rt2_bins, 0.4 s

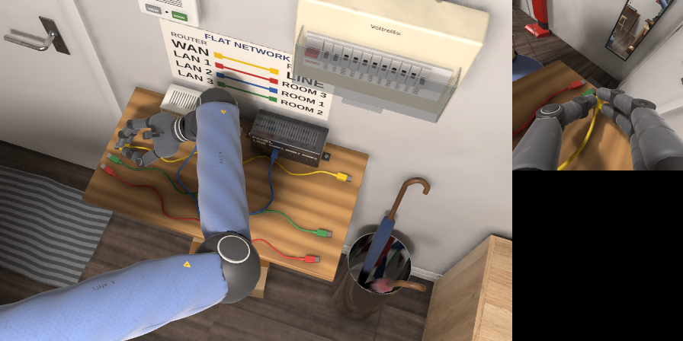R 713 -427 57, 5 82 -56, 93 17 32, 2, tips 0 -12 176, 15 7 176, -15 17 179. Base. Camera 35 -766 1432, 40 0 -91, 0 -100 0

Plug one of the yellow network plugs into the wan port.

0 124 125 140 121 123 77 255 128 131 127 128 125 127 128 126 127 128 128 128
